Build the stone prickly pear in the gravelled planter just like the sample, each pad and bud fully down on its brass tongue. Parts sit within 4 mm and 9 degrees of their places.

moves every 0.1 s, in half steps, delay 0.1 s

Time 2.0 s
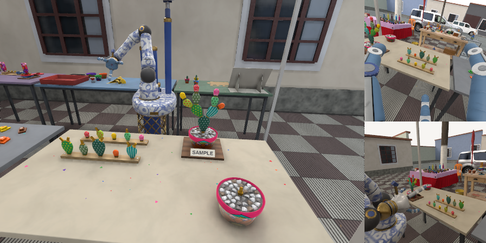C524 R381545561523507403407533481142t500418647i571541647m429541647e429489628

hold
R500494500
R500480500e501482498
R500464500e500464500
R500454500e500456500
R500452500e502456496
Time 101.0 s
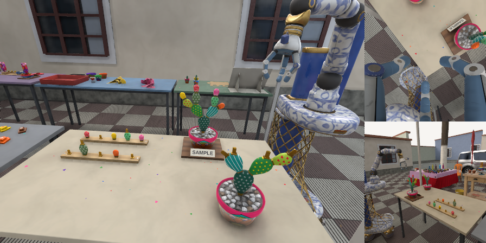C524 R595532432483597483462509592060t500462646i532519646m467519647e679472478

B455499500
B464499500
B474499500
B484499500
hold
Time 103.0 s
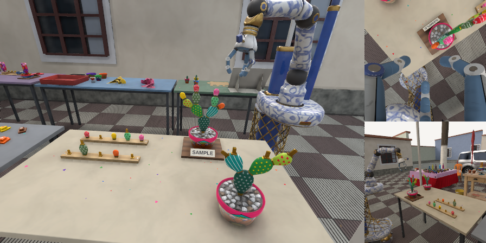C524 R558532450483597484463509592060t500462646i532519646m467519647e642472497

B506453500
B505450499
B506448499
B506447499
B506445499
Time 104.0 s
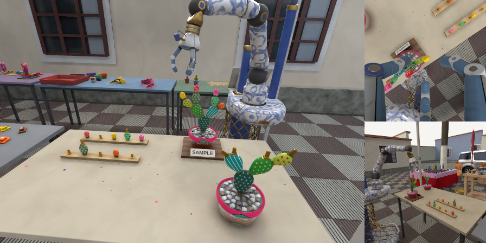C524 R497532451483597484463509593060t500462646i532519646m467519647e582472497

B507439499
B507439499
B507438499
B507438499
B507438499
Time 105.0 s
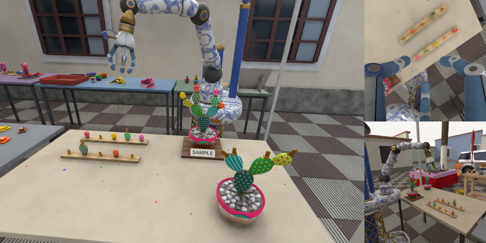C524 R429532453483597484464509593060t500462646i532519646m467519647e513472498

B507444499
B506445499
B506447499
B506449500
B506451500
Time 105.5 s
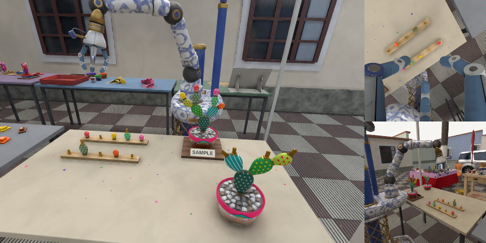C524 R398532454483597484464509593060t500462646i532519646m467519647e483472499

B506453499
B505455499
B505458499
B505460500
B504463500
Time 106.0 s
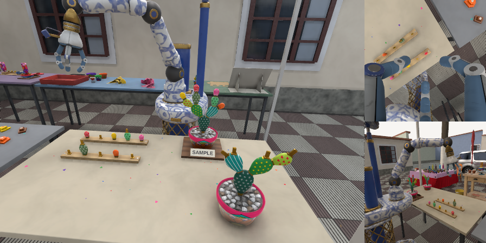C524 R374532454482597484464509593060t500462646i532519646m467519647e459472499

B504466500
B504469499
B503472499
B502475500
B502478500
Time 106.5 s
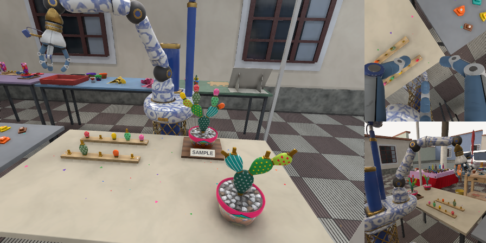C524 R357532455483597484464509593060t500462646i532519646m467519647e442472500

B503482500
B502485499
B501488500
B501492500
B501495500
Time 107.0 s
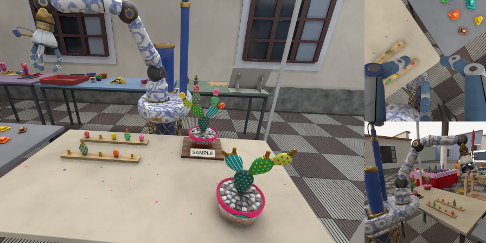C524 R349532455483597484464509593060t500462646i532519646m467519647e434472500

hold
hold
hold
hold
hold
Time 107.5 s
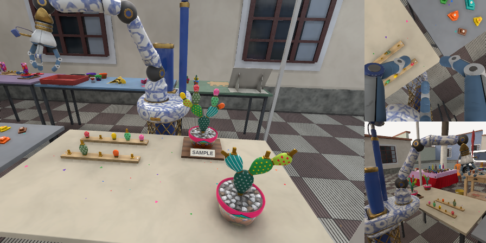C524 R349532455482597484464509593060t500462646i532519646m467519647e433472500

R508514493495484502500
R518528487489470503500
R520532488489464503500
R519530485487464502500
R520532484487464502500
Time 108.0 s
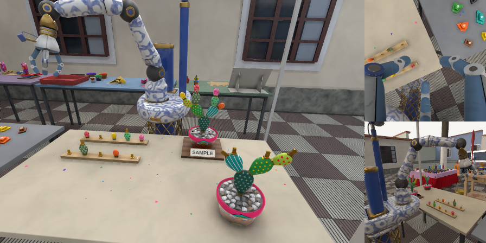C524 R353539452486595472442515580060t500462646i532519646m467519647e435470504

R519532485487464502500
R519532485488464501500
R520532484490464502500
R518532483490464502500
R519532485488464501500
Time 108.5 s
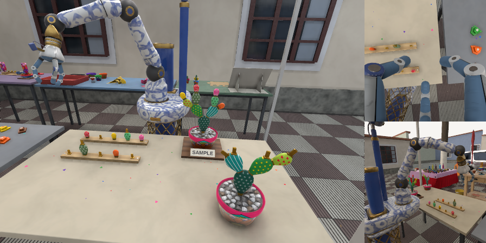C524 R359548447496591459418521554060t500462646i532519646m467519647e433470506

R519532485488462501500
R520534484488462501500
R518534483488464501500
R517532484488464501500
R520534484491464500500
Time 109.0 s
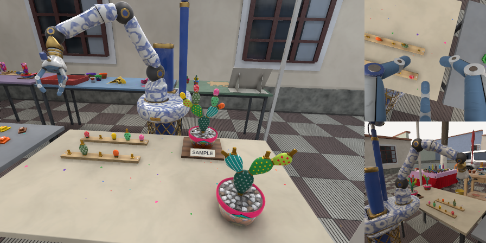C524 R364557442512586450405525520060t500462646i532519646m467519647e426473505

R520534484491464500500
R518532483489462499500
R518532483491462500500
R520534484491464500500
R521534482491464500500
